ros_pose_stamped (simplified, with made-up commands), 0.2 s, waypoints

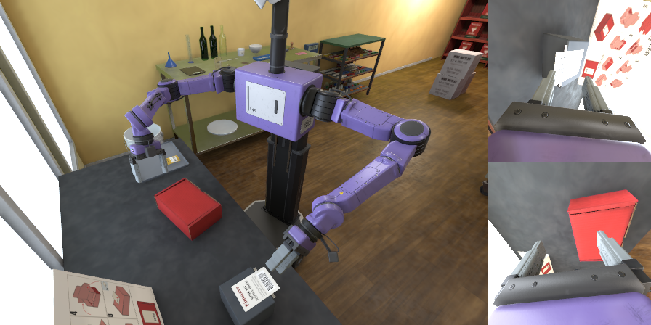R 609 -159 184, 18 25 -95, -98 8 -17, 94. L 582 388 122, 78 -25 -57, 54 -17 82, 50. Base. Camera 908 563 763, -60 -52 -61, -65 76 -2
right_pose: {position: {x: 0.6090, y: -0.1592, z: 0.1843}, orientation: {x: -0.676, y: 0.720, z: 0.029, w: 0.154}}
right_gripper: {position: 0.0940}
left_pose: {position: {x: 0.5818, y: 0.3883, z: 0.1217}, orientation: {x: 0.714, y: 0.525, z: 0.274, w: 0.373}}
left_gripper: {position: 0.0496}
base: {forward: 0.0000, left: 0.0000, turn_left: 0.000}

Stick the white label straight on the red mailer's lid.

right_pose: {position: {x: 0.6096, y: -0.1589, z: 0.1837}, orientation: {x: -0.676, y: 0.720, z: 0.028, w: 0.153}}
left_pose: {position: {x: 0.5922, y: 0.3859, z: 0.0956}, orientation: {x: 0.717, y: 0.522, z: 0.272, w: 0.374}}
